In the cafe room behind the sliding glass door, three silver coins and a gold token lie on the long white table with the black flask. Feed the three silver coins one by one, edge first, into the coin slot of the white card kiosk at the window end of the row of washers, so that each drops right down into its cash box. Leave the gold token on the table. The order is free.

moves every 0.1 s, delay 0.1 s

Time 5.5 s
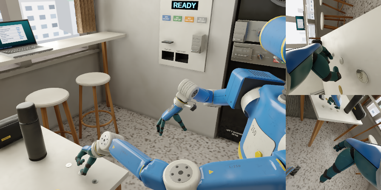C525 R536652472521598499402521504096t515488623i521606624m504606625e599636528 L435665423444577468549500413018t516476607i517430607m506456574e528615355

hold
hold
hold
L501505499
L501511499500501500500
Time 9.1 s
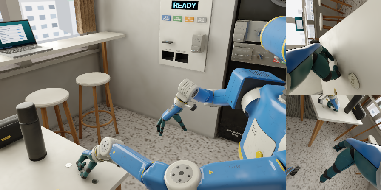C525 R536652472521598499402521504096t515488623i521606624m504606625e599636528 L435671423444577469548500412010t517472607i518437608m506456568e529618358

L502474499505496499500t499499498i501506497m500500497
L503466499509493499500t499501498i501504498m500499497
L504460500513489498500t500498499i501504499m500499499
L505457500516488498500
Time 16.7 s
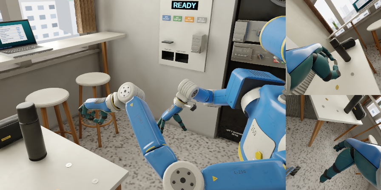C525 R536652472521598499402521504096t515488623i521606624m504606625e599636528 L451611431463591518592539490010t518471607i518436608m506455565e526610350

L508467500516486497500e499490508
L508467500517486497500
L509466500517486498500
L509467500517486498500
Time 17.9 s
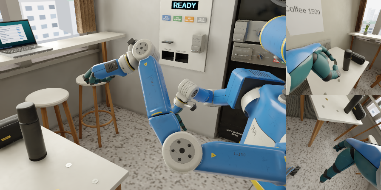C525 R536652472521598499402521504096t515488623i521606624m504606625e599636528 L459573434454572552581512557010t518471607i518436608m506455566e526595361

L510467500513489498500e503475510
L508475501509493498500e503480509
L504486500505496499500
hold
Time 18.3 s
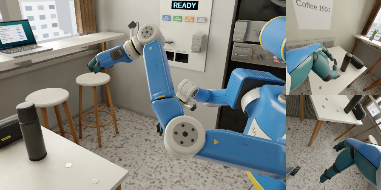C525 R536652472521598499402521504096t515488623i521606624m504606625e599636528 L462562435449566556574500567010t518471607i518436608m506455566e527585364

hold
hold
hold
B503497496
B507493490
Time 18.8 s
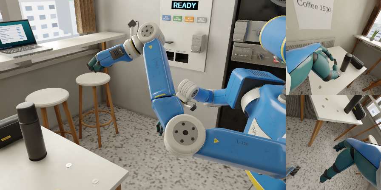C525 R536652472521598499402521504096t515488623i521606624m504606625e599636528 L462562435449565556573500568010t518471607i518436608m506455566e527584364

B511488483
B515484476
B520478468
B524474462
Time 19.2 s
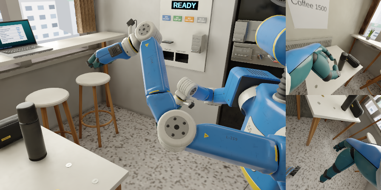C525 R536652480521598499403521508096t515488623i521606624m504606625e601636533 L460562446451565558576500564010t518471607i518436608m506455566e521584374

B528469455
B532466449
B535461444
B538457438
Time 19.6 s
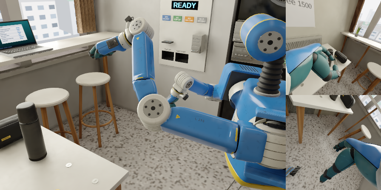C525 R536652504521598496404521520096t515488623i521606624m504606625e608636549 L456562479459565564584500555010t518471607i518436608m506455566e509584400

B541453433
B543451429
B545448426
B547445422
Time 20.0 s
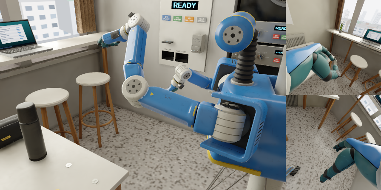C525 R541652539520598492410521537096t515488623i521606624m504606625e620636570 L458562530471565570592500538010t518471607i518436608m506455566e495584442

B548444420
B549442418
B550442417
B551440415
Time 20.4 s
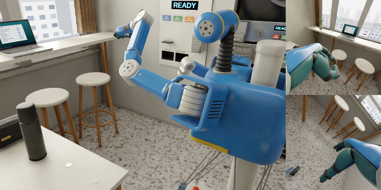C525 R557652580517598488420521557096t515488623i521606624m504606625e641636592 L474562590488565575599500516010t518471607i518436608m506455566e490584495

B551440415
B550440416
B549442418
B549443419
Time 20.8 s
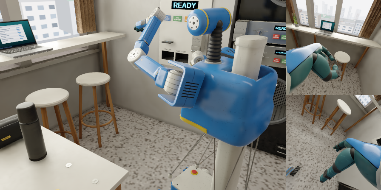C525 R579652614514598484434521572096t515488623i521606624m504606625e667636610 L500562641504565576600500495010t518471607i518436608m506455566e498584552

L501497497 B547446422
B545447424
B544449427
B542452431
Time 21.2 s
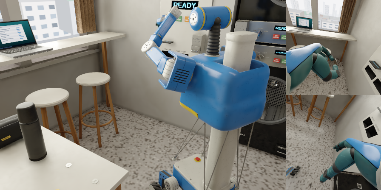C525 R615652647510598481455521587096t515488623i521606624m504606625e696636620 L546562693523565572595500470010t518471607i518436608m506455566e518584602

B539456437
B536460442
B533464447
B529468453
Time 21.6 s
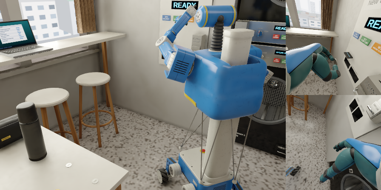C525 R646652666506598480471521593096t515488623i521606624m504606625e720636624 L587562724536565567588500453010t518471607i518436608m506455566e541584639

B525472459
B521477466
B517482472
B513486479
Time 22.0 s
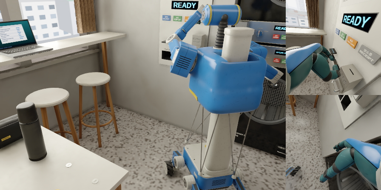C525 R668652674503598479483521596096t515488623i521606624m504606625e736636624 L616562739543565562582500443010t518471607i518436608m506455566e560584660

B508491487
hold
hold
hold
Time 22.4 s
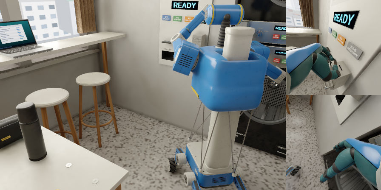C525 R676652676502598479487521597096t515488623i521606624m504606625e741636624 L627562743546565560579500439010t518471607i518436608m506455566e568584667

hold
hold
hold
hold
